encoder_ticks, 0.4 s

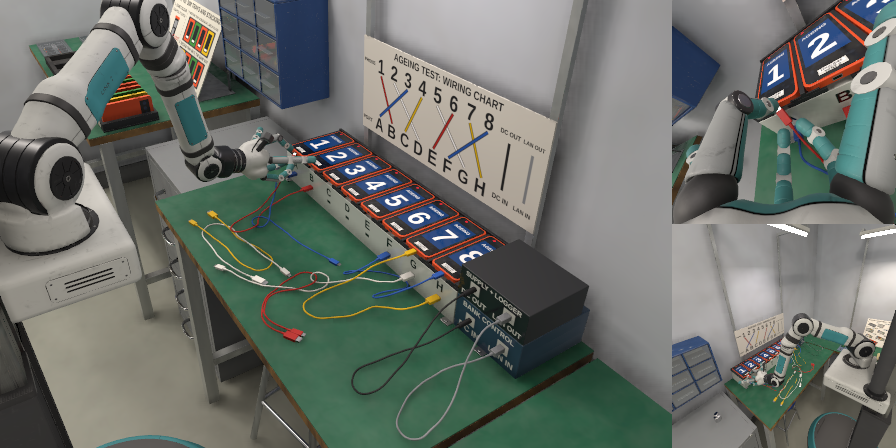R joints -40 60 104 -145 60 -10, 661 351 100, 95 16 -28, -28 -5 -96, 32, tips 0 -24 146, 113 -37 129, 14 19 147, -14 19 147, -113 -37 129. Torso joints 737. Base. Camera 38 -933 861, 42 71 -57, 85 -52 -1
1587,2726,3231,395,2727,1938,32,0,-24,146,113,-37,129,14,19,147,-14,19,147,-113,-37,129,737,0,0,2048

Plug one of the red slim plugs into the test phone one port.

1591,2749,3212,378,2745,1947,29,0,-23,146,113,-37,129,13,18,147,-13,18,147,-112,-36,130,737,0,0,2048
